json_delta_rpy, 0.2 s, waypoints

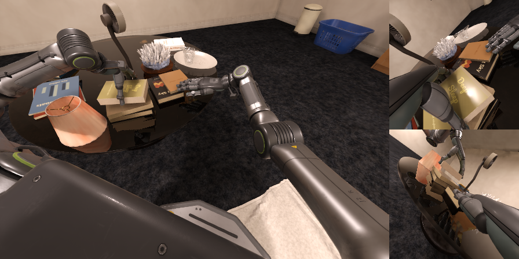R 695 247 -18, -4 40 -92, -18 90 40, 35, tips 66 124 89, 32 171 115, 5 183 121, -21 173 115, -47 147 101. L 503 497 100, 1 2 -100, -94 -33 -2, 114, tips 16 9 147, 28 -149 136, 3 -131 149, -18 -128 145, -44 -143 105. Camera 125 32 483, 59 24 -77, 38 -92 0

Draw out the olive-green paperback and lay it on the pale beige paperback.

{"right": {"position": {"x": 0.1, "y": -0.9, "z": -3.6}, "rotation": {"roll": -1.3, "pitch": 0.1, "yaw": -0.1}, "grip": 0.18, "thumb": {"thumb_x": 0.1, "thumb_y": 0.0, "thumb_z": 0.0}, "index": {"index_x": 0.0, "index_y": -0.1, "index_z": 0.2}, "middle": {"middle_x": 0.2, "middle_y": -8.9, "middle_z": 8.3}, "ring": {"ring_x": -0.1, "ring_y": 0.2, "ring_z": -0.3}, "little": {"little_x": -0.6, "little_y": 0.6, "little_z": -0.3}}, "left": {"position": {"x": -0.2, "y": 0.1, "z": -6.4}, "rotation": {"roll": 0.1, "pitch": 0.0, "yaw": 0.0}, "thumb": {"thumb_x": -5.0, "thumb_y": -28.5, "thumb_z": 3.8}, "index": {"index_x": 0.0, "index_y": 0.2, "index_z": 0.1}, "middle": {"middle_x": 2.3, "middle_y": 17.0, "middle_z": 2.5}, "ring": {"ring_x": 1.5, "ring_y": 19.3, "ring_z": 3.9}, "little": {"little_x": 0.2, "little_y": 0.0, "little_z": -0.1}}}
